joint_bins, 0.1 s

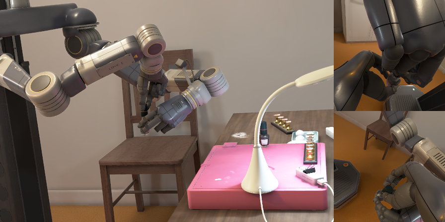R joints 2 76 -54 54 97 -106 -55, 462 36 910, -24 -11 -97, -41 91 0, 11, tips 15 35 124, 24 59 125, 6 62 125, -10 43 56, -22 41 51. L joints 8 63 -40 37 96 -112 -32, 466 34 850, -81 -12 -57, -15 99 0, 21, tips 12 -26 124, 25 -64 126, 5 -61 126, -10 -43 56, -22 -42 51. Torso joints 462. Camera 1463 -1200 1226, -58 78 -21, 81 58 -10

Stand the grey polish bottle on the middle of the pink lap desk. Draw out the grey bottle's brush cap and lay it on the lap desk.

127 131 130 127 129 125 130 0 128 128 128 128 128 128 128 128 128 128 128 128 128 128 128 128 128 128 128 128 128 128 17 128 128 128 128 128 128 128 128 128 128 128 128 128 128 128 128
